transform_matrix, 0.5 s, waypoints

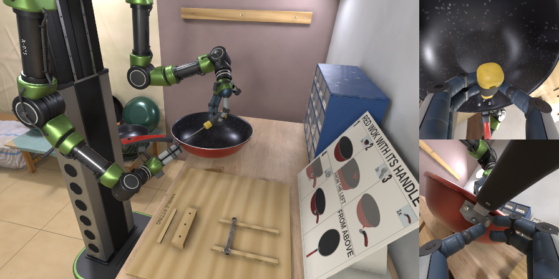R 304 3 940, 56 73 41, 47 -68 56, 6, tips 0 -13 129, 12 13 130, -12 6 128. L 396 153 1008, -8 -32 -94, 73 -66 16, 25, tips 0 21 144, 12 -21 145, -12 -21 146. Base. Camera 678 -742 1439, -29 82 -49, 94 34 2
right matrix: -0.684 0.473 0.555 0.304 0.120 -0.678 0.725 0.003 0.719 0.563 0.407 0.940; gripper: 0.006; thumb: 0.000 -0.013 0.129; index: 0.012 0.013 0.130; middle: -0.012 0.006 0.128
left matrix: 0.677 0.731 -0.083 0.396 0.677 -0.663 -0.320 0.153 -0.289 0.160 -0.944 1.008; gripper: 0.025; thumb: 0.000 0.021 0.144; index: 0.012 -0.021 0.145; middle: -0.012 -0.021 0.146
base: 0.000 0.000 0.000

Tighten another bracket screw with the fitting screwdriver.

right matrix: -0.529 0.636 0.562 0.294 -0.045 -0.682 0.730 0.003 0.847 0.361 0.390 0.931; gripper: 0.008; index: 0.012 0.013 0.131; middle: -0.012 0.011 0.130
left matrix: 0.437 0.813 -0.385 0.393 0.851 -0.512 -0.118 0.158 -0.293 -0.275 -0.916 1.000; gripper: 0.011; thumb: 0.000 -0.006 0.132; index: 0.012 0.001 0.136; middle: -0.012 0.002 0.137
base: 0.001 0.000 0.000
